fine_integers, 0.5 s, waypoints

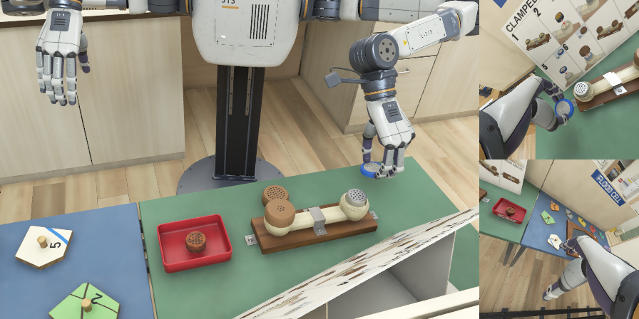R 486 -332 224, 0 0 -100, 100 0 0, 96, tips 15 -12 123, 21 106 124, 4 106 125, -13 107 122, -28 104 102. L 566 272 115, 0 0 -100, -91 -42 0, 33, tips 15 -22 124, 24 -70 125, 6 -70 125, -10 -40 58, -21 -39 53. Camera 1240 -24 701, -75 2 -66, -1 100 5
48579,-33200,22412,22209,22206,-2,9600,1496,-1203,12307,2111,10564,12424,395,10632,12533,-1254,10668,12163,-2814,10436,10223,56588,27234,11455,26475,-16905,35,3294,1482,-2204,12412,2378,-6974,12504,631,-7022,12494,-957,-4034,5827,-2108,-3943,5297

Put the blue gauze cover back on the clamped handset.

48601,-33215,22366,22212,22214,1,9600,1492,-1200,12307,2112,10562,12425,393,10631,12533,-1256,10666,12164,-2815,10434,10224,61806,23498,10526,26308,-17156,30,1805,1662,-3549,12132,2276,-6449,12388,624,-6490,12360,-1012,-4130,5698,-2107,-4042,5128
